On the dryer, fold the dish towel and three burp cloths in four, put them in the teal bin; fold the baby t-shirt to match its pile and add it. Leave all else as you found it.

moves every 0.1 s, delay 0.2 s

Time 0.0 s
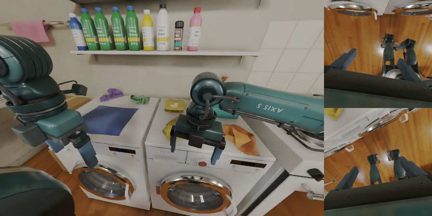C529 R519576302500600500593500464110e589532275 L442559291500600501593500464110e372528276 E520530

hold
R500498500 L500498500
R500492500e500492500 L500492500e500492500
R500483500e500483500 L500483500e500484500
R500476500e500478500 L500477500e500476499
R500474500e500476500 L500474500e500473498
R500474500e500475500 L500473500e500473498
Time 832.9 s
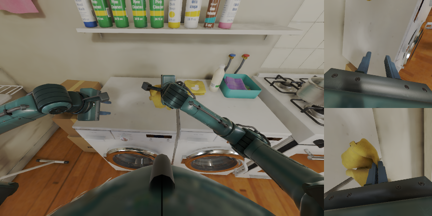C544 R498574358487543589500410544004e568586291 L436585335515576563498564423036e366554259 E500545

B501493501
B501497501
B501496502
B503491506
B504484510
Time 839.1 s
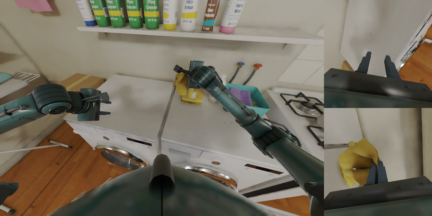C544 R534569382504540592508408539004e585580289 L436585335515576563499564423036e366554259 E500545

R521499525501503500500
R520499525501502499500
R518499525501502500500
R516499525501502500500
R513500526
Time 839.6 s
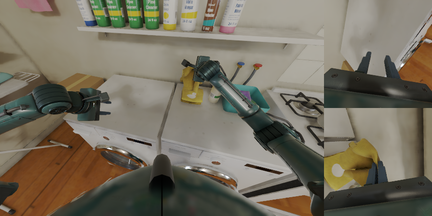C544 R545569395508538592509408537004e585576291 L436585335515576563499564423036e366554259 E500545

R512501526
R511501526500501500500
R510500525
R509501523
R508501522
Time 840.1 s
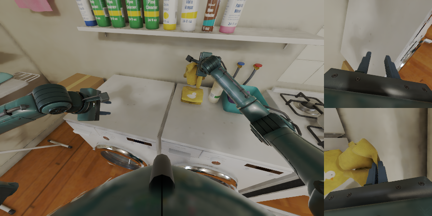C544 R553569409510537592509407536004e581571296 L436585335515576563499564423036e366554259 E500545

R508502520500501501500
R506503518
R505505515
R504507512498500500500
R503508510
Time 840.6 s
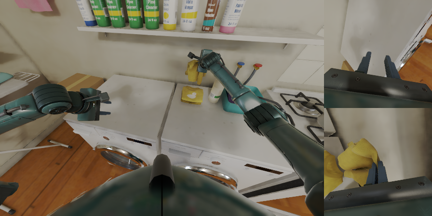C544 R557570420511538592510408537004e575565301 L436585335515576563499564423036e366554259 E500545

R502506508498500501500
R501504504
hold
R500500500
hold
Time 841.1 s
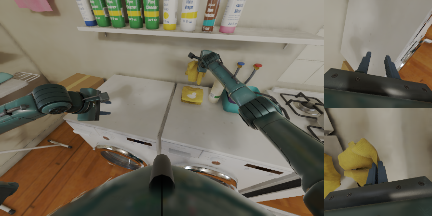C544 R559574425511540591511409539004e571562303 L436585335515576563499564423036e366554259 E500545

hold
hold
hold
hold
hold
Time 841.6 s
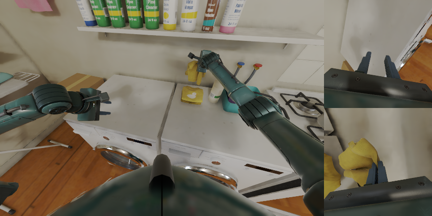C544 R558574425511540591511409539004e571562303 L436585335515576563499564423036e366554259 E500545

hold
hold
hold
hold
hold
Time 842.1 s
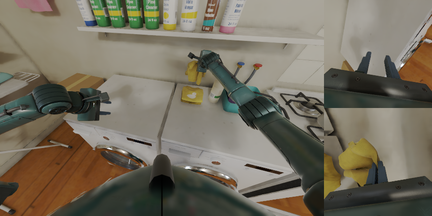C544 R558574425511540591511409539004e571562303 L436585335515576563499564423036e366554259 E500545

hold
hold
hold
hold
hold
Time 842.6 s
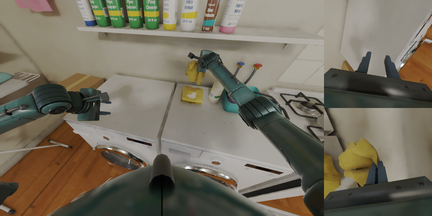C544 R558574425511540591511409539004e571562303 L436585335515576563499564423036e366554259 E500545

R500502501
R500505502499500500500
R500507503
R500508504498500500500
R501509504498500501500
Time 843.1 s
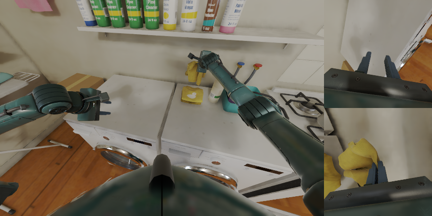C544 R559575426511541591511409540004e570562303 L436585335515576563499564423036e366554259 E500545

R500510503498500501500
R500512500497500501500
R499512496497500501500
R498510491496500501500
R497508488496500501500
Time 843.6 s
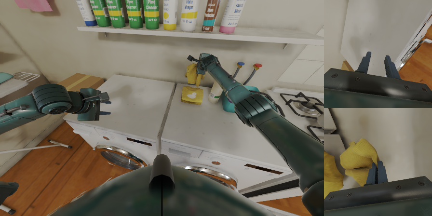C544 R559579427510544589512410542004e567560304 L436585335515576563499564423036e366554259 E500545

R496505486496500501500
R495505484496500501500
R496504484497500501500
R496505484497500501500
R497505485497500501500
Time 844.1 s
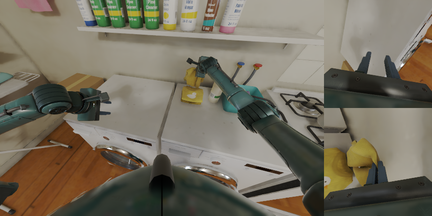C544 R557584421510550586513414549004e572565302 L436585335515576563499564423036e366554259 E500545

R496506487497500501500
R496507488497500500500
R496506488497500500500
R497506488497500501500
R497506489
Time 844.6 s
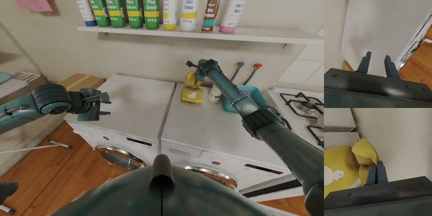C544 R555587413509554583515416553004e576570298 L436585335515576563499564423036e366554259 E500545

R498505491498500501500
R498504492
R498503493498499500500
R498503495
R499502497
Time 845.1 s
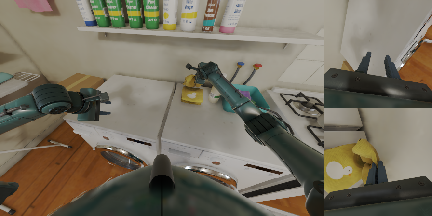C544 R553589408509557581516418556004e579573296 L436585335515576563499564423036e366554259 E500545

hold
hold
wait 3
R499502497
R499503494
R498505492501501500500
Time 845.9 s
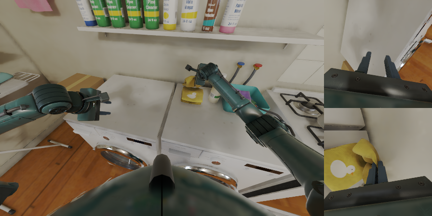C544 R553590406508558581515419557004e579574295 L436585335515576563499564423036e366554259 E500545

R498507491
R497508489501500500500
R496509487501500500500
R496510487502500499500e508508491
R496511487
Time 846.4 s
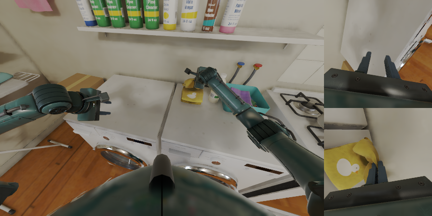C544 R552593403509557582516418556004e581578292 L436585335515576563499564423036e366554259 E500545

R497512488502500500500
R497512489502500500500
R498513489502500499500
R497512490502500499500
R497511491502500499500
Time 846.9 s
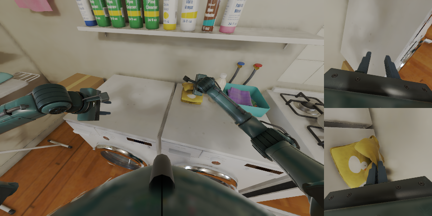C544 R550598396509554584515416552004e585582287 L436585335515576563499564423036e366554259 E500545

R497510492502500500500
R498508493502500500500
R499506495
R500503498
hold
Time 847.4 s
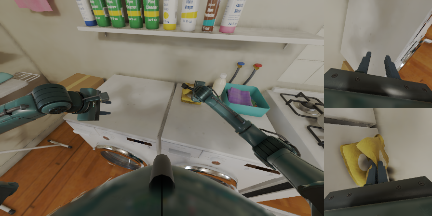C544 R548604391510550586514414549004e586587282 L436585335515576563499564423036e366554259 E500545

hold
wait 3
R500502499501500499500
R499505498
R499508497501500500500
R499509497502499500500
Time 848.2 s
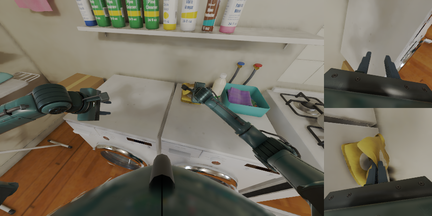C544 R548605390510549586514413548004e586587282 L436585335515576563499564423036e366554259 E500545

R499510496
R499511496502500499500
R499510496
R500510496501500500500
R500508497501500500500
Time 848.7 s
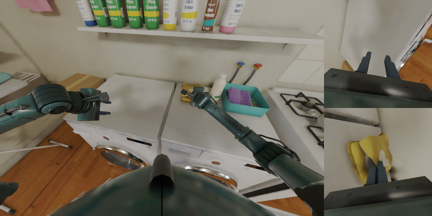C544 R548610388510547588512412545004e586590279 L436585335515576563499564423036e366554259 E500545

R500506498
R499504499501500499500
hold
hold
hold
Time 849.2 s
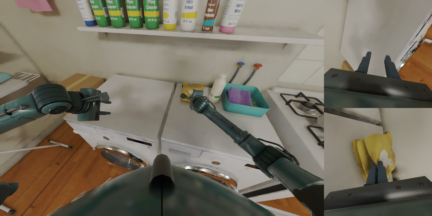C544 R548614387510545589512411544004e585592277 L436585335515576563499564423036e366554259 E500545

hold
hold
R501500501
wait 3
R498499500500501501500
R496499500
R494498500501502500500
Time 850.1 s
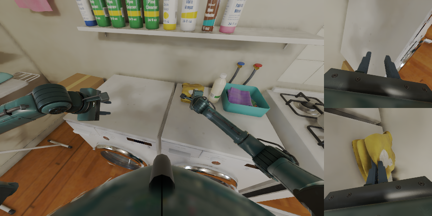C544 R548614387510544589511411543004e585592277 L436585335515576563499564423036e366554259 E500545

R493498500501503500500
R492499500501503500500
R492500500501503500500
R492500500501503500500
R493501501501503500500
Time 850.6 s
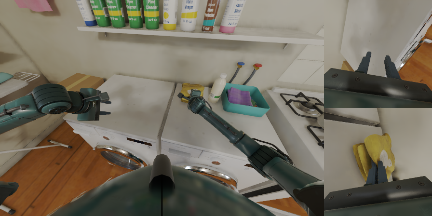C544 R545613387514543589514410542004e582593278 L436585335515576563499564423036e366554259 E500545

R494501501
R495500500500502500500
R497500500
hold
hold
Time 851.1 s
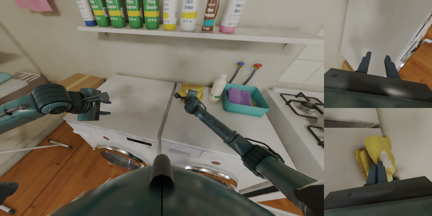C544 R541613387518542589515410540004e577595279 L436585335515576563499564423036e366554259 E500545

hold
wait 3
R501497500
R502493501500499500500
R503490502
R503489503500499500500
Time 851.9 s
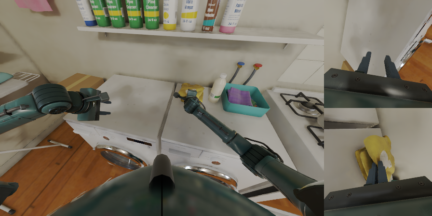C544 R541612388518542589515410540004e577595279 L436585335515576563499564423036e366554259 E500545

R503487504500499500500
R503485504500499500500
R504483503500499500500
R504483503500498500500
R505482504500498500500
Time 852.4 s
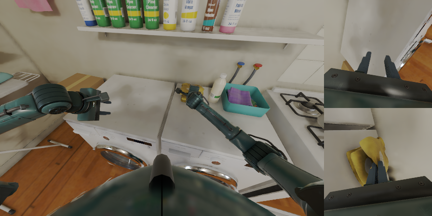C544 R543606389516542589514410540004e579592281 L436585335515576563499564423036e366554259 E500545

R505481505
R505480505499499500500
R505479506500498500500
R506479509
R506480512501499500500
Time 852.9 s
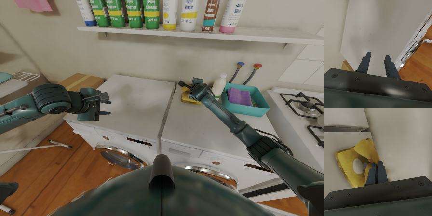C544 R546596392514543589513410541004e582588284 L436585335515576563499564423036e366554259 E500545

R505481513501499500500
R505480513501499500500
R506479513501499499500
R506479514501499499500
R506479514502499500500
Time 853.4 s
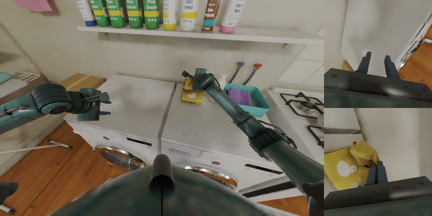C544 R549585398512542590512409541004e583582288 L436585335515576563499564423036e366554259 E500545

R507480514502499500500
R507483516
R507485518501499500500
R506488520502499500500
R507490522502500499500
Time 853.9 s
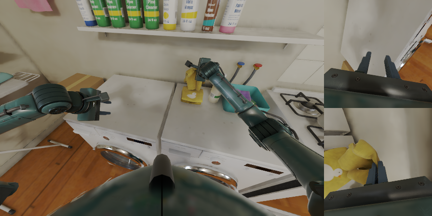C544 R552575406511540591511409539004e582576293 L436585335515576563499564423036e366554259 E500545

R506492522502500499500
R507493521
R506495521501500500500
R506497521
R505501519501500500500
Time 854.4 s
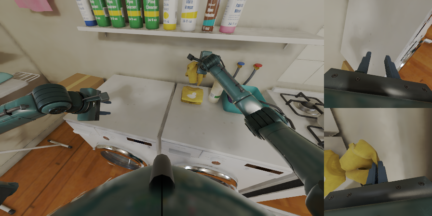C544 R556571418511538592510407537004e577569298 L436585335515576563499564423036e366554259 E500545

R505503518
R505504517
R505504516
R503507512
R501510508499501501500
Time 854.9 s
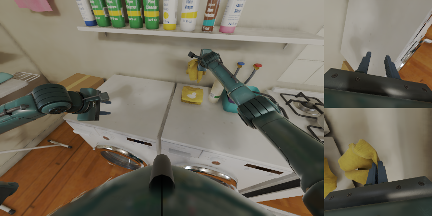C544 R559572428511537592510407536004e570561304 L436585335515576563499564423036e366554259 E500545

R501512504
R501512502498500500500
R501511501
R500509501499500500500
hold
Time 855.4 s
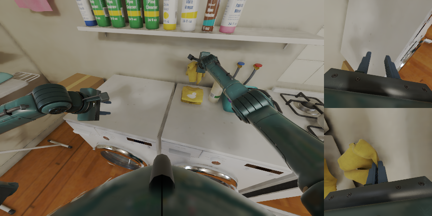C544 R560577431511539591510408538004e564558306 L436585335515576563499564423036e366554259 E500545

hold
hold
R501500500
hold
hold
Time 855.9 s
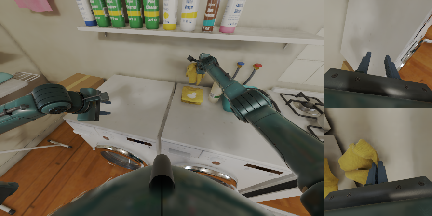C544 R560579431511540591510408539004e563557306 L436585335515576563499564423036e366554259 E500545

hold
hold
hold
hold
hold
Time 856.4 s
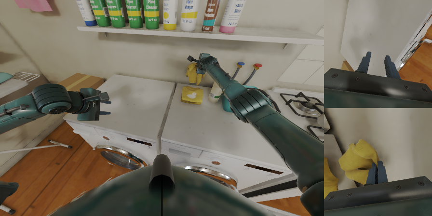C544 R560579431511540591510408539004e563557306 L436585335515576563499564423036e366554259 E500545

hold
hold
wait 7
R501500500500501500500
R501501499500502500500
R502501499500503500500
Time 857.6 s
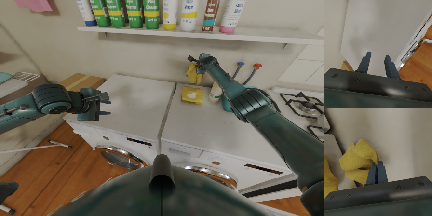C544 R560579431511540591510408539004e563557306 L436585335515576563499564423036e366554259 E500545

R503501499500503500500
R503501498500504500500
R503502498500505501500
R504502498500505500500
R504501498500505500500
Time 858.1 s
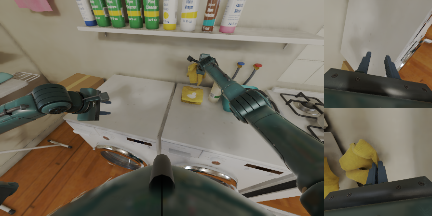C544 R561580430517540590513408538004e563558306 L436585335515576563499564423036e366554259 E500545

R504502497500506500500
R504502497500506500500
R504503497500506500500
R505503497501506500500
R506503496500507500500
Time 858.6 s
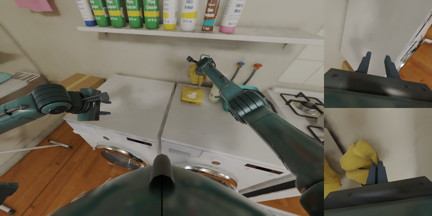C544 R563581429526540588517408536004e561558306 L436585335515576563499564423036e366554259 E500545

R505503497500507500500
R503506497
R502511498501502500500
R502513498
R500512499501500500500
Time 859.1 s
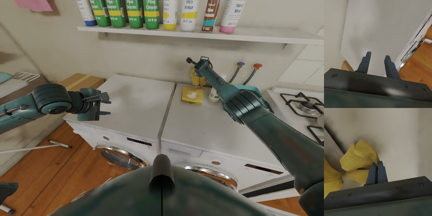C544 R565582427534539586520408534004e560559306 L436585335515576563499564423036e367554259 E500545

R496508500501497500500
R492505500500494500500
R491503500499493500500
R491502501499493501500
R491502501499494501500
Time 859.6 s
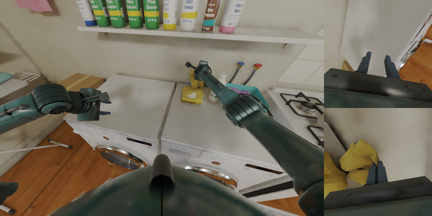C544 R564588427530538587518408534004e561562305 L436585335515576563499564423036e366554259 E500545

R490502500499494501500
R490502499499494501500
R491503498498494500500
R491503498498494500500
R492503497498495501500
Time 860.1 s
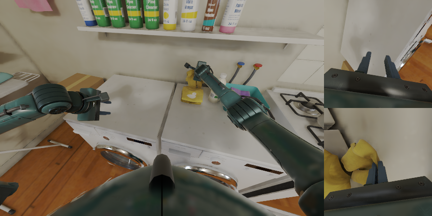C544 R559589427519541589515409538004e563564304 L436585335515576563499564423036e366554259 E500545

R492503497499495501500
R492503497499496500500
R493503498499496500500
R494502498498497501500
R495502498499497501500
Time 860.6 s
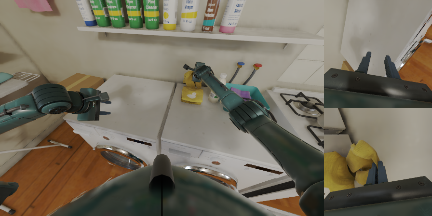C544 R554591425511544589512410542004e565566303 L436585335515576563499564423036e366554259 E500545

R496501498499497500500
R498501499
hold
hold
hold
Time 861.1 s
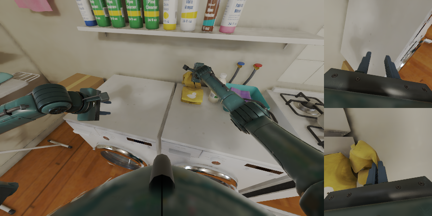C544 R552592425507546589511411545004e566567303 L436585335515576563499564423036e366554259 E500545

hold
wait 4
R500501498
R499502495
R499504493
R498504491
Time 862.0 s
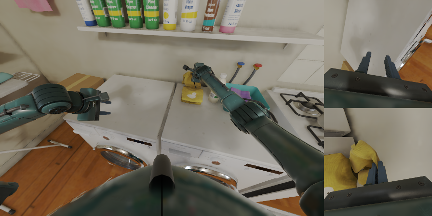C544 R552592424507545589511411545004e566567302 L436585335515576563499564423036e366554259 E500545

R498505490
R499505489499500500500
R498505489
R498506488
R498507487
